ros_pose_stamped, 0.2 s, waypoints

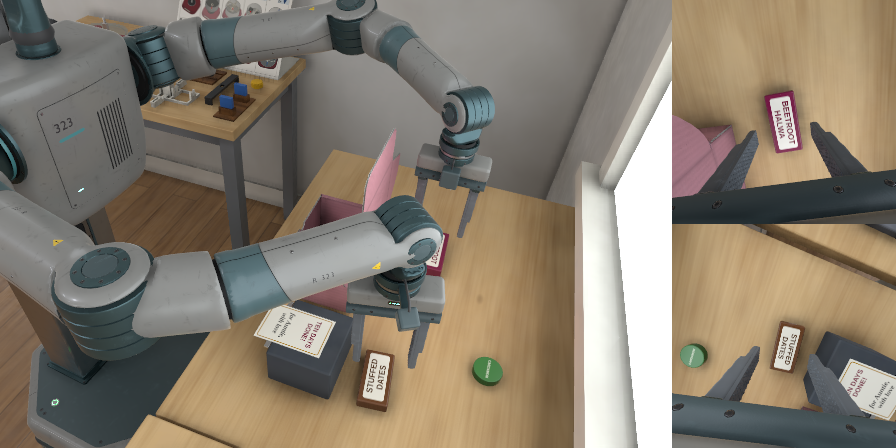R 748 -97 891, 1 0 -100, -96 -30 -1, 74. L 740 242 891, -1 0 -100, 100 9 -1, 80. Base. Camera 839 -560 1564, -28 70 -66, 91 41 5
right_pose: {position: {x: 0.7484, y: -0.0971, z: 0.8908}, orientation: {x: -0.805, y: 0.594, z: -0.003, w: 0.005}}
right_gripper: {position: 0.0739}
left_pose: {position: {x: 0.7401, y: 0.2424, z: 0.8907}, orientation: {x: -0.674, y: -0.739, z: 0.001, w: 0.002}}
left_gripper: {position: 0.0803}
base: {forward: 0.0000, left: 0.0000, turn_left: 0.000}

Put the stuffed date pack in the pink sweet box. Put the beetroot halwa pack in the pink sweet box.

right_pose: {position: {x: 0.7451, y: -0.0921, z: 0.8853}, orientation: {x: -0.782, y: 0.624, z: 0.002, w: -0.002}}
left_pose: {position: {x: 0.7408, y: 0.2438, z: 0.8853}, orientation: {x: -0.662, y: -0.749, z: 0.001, w: 0.002}}
